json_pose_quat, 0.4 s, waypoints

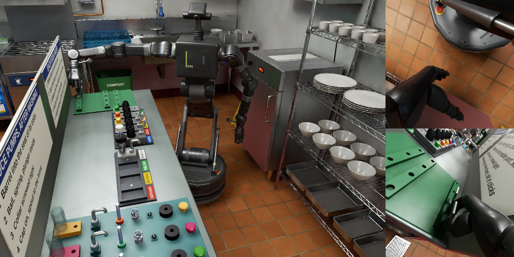R 272 -757 961, 3 -6 -100, 89 45 0, 14, tips 15 32 124, 25 61 125, 6 62 125, -10 40 62, -21 40 56. L -223 320 429, -73 0 -68, -68 0 73, 96, tips 15 12 123, 21 -106 124, 4 -106 125, -13 -107 122, -28 -104 102. Base. Camera 1915 258 1705, -86 -13 -50, -16 99 2
{"right": {"position": [0.272, -0.757, 0.961], "rotation": [0.029, 0.525, 0.851, -0.015], "gripper": 0.014, "thumb": [0.015, 0.032, 0.124], "index": [0.025, 0.061, 0.125], "middle": [0.006, 0.062, 0.125], "ring": [-0.010, 0.040, 0.062], "little": [-0.021, 0.040, 0.056]}, "left": {"position": [-0.223, 0.320, 0.429], "rotation": [0.281, 0.648, -0.649, -0.282], "gripper": 0.096, "thumb": [0.015, 0.012, 0.123], "index": [0.021, -0.106, 0.124], "middle": [0.004, -0.106, 0.125], "ring": [-0.013, -0.107, 0.122], "little": [-0.028, -0.104, 0.102]}, "base": [0.000, 0.000, 0.000]}

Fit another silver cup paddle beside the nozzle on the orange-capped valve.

{"right": {"position": [0.278, -0.745, 1.034], "gripper": 0.000, "thumb": [0.019, 0.059, 0.112], "index": [0.022, 0.047, 0.120], "middle": [0.006, 0.049, 0.119], "ring": [-0.010, 0.040, 0.058], "little": [-0.021, 0.040, 0.054]}}
